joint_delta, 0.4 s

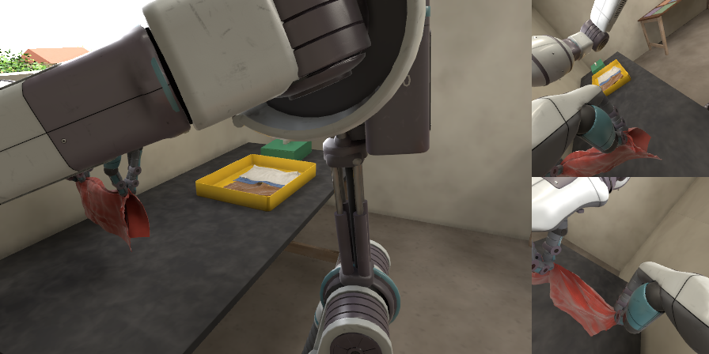R joints 60 43 -51 95 87 -73 -36, 669 -139 244, -1 1 -100, 24 97 1, 0, tips 18 43 152, 27 59 153, 6 63 153. L joints 74 32 -78 111 91 -64 -31, 485 -94 246, 0 0 -100, 24 97 0, 0, tips 20 -45 153, 30 -61 154, 6 -59 152. Torso joints 570. Base. Camera -83 597 565, 28 -90 -35, -96 -29 -3

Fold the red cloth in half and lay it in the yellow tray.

R489520507523505501503500t506520493i502486494m500495498 L499493497515488503525500t504476491i499516493m500504498 B500500500
